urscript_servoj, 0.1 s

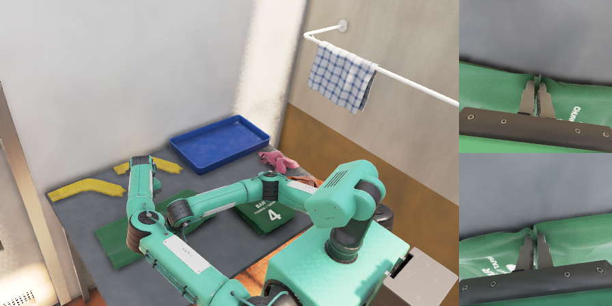R joints 73 -1 -82 83 -130 94 84, 603 136 20, 37 -3 -93, 6 100 -1, 7. L joints 89 9 -104 42 -76 89 -152, 758 124 18, -17 1 -99, -5 -100 0, 6. Torso joints 536. Base. Camera -137 622 1100, 55 -57 -61, -66 -74 9
servoj([1.2811, -0.0226, -1.4334, 1.4486, -2.2628, 1.6442, 1.4624]) # right
rq_move(238) # right
servoj([1.5559, 0.1630, -1.8070, 0.7261, -1.3210, 1.5490, -2.6521]) # left
rq_move(242) # left
set_torso([0.536])
set_base([0.000, 0.000, 0.0000])

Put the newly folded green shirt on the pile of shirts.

servoj([1.3034, -0.0228, -1.4164, 1.4619, -2.2434, 1.6701, 1.4630]) # right
rq_move(240) # right
servoj([1.5783, 0.1701, -1.7997, 0.7424, -1.3159, 1.5699, -2.6420]) # left
rq_move(255) # left
set_base([0.000, 0.000, -0.0004])
